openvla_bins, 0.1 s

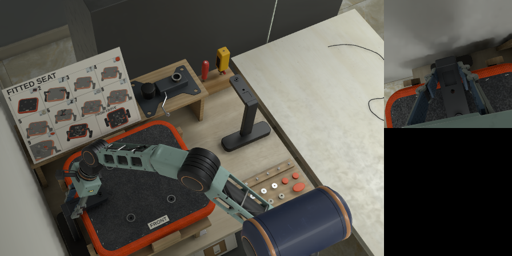R -391 255 1717, -40 65 65, -46 -75 47, 47. Base. Camera 1865, 3 -54 -84

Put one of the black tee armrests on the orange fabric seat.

128 129 130 128 128 128 62 128 128 128
